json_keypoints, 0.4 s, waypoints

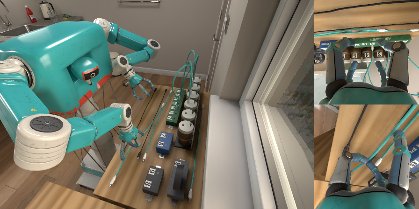R 375 -168 45, 11 -1 -99, 96 -26 11, 0, tips 0 -6 112, 77 0 122, 0 8 111, -75 0 122. L 345 125 136, 62 -1 -78, -50 76 -41, 72, tips 0 42 123, 42 0 123, 0 -43 123, -43 0 123. Base. Camera 628 -539 672, -24 72 -66, 96 29 -4
{"right": {"points": [361.7, -166.5, 164.6, 364.9, -165.5, 44.3, 384.5, -170.8, 46.5], "thumb": [0.0, -6.2, 111.8], "index": [76.8, 0.0, 121.7], "middle": [0.0, 7.7, 111.3], "ring": [-75.3, 0.0, 121.8]}, "left": {"points": [270.1, 126.5, 230.2, 321.7, 160.4, 117.5, 367.9, 90.5, 155.1], "thumb": [0.0, 42.4, 123.4], "index": [42.4, 0.0, 123.3], "middle": [0.0, -42.8, 123.5], "ring": [-42.8, 0.0, 123.2]}, "base": [0.0, 0.0, 0.000]}

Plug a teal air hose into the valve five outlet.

{"right": {"points": [364.8, -164.9, 321.5, 368.2, -164.0, 201.2, 387.4, -169.2, 203.3], "thumb": [0.0, 1.8, 105.5], "index": [76.4, 0.0, 121.8], "middle": [0.0, -3.0, 103.4], "ring": [-75.6, 0.0, 122.0]}, "left": {"points": [269.6, 125.8, 230.6, 321.2, 159.7, 118.0, 367.4, 89.9, 155.5], "thumb": [0.0, 42.6, 123.4], "index": [42.7, 0.0, 123.3], "middle": [0.0, -43.1, 123.5], "ring": [-43.1, 0.0, 123.2]}, "base": [0.1, 0.0, 0.000]}
